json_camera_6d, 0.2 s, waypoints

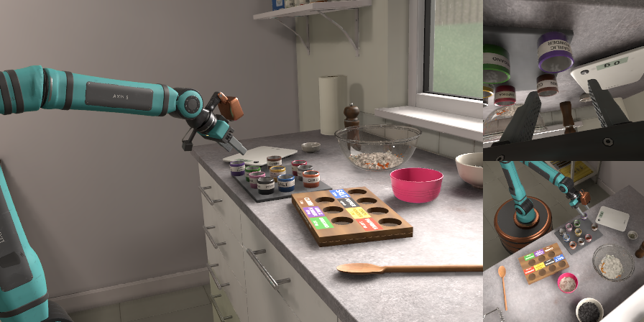R -19 -36 1440, 62 54 58, -60 -16 78, 60. Camera 410, -7 -97 -25
{"arm": {"position": [-0.019, -0.036, 1.440], "rotation": [-0.511, 0.830, -0.225, -0.600, -0.157, 0.785], "gripper": 0.060}}

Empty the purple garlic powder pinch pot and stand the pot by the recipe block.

{"arm": {"position": [-0.016, -0.021, 1.444], "rotation": [-0.511, 0.829, -0.225, -0.600, -0.157, 0.784], "gripper": 0.060}}
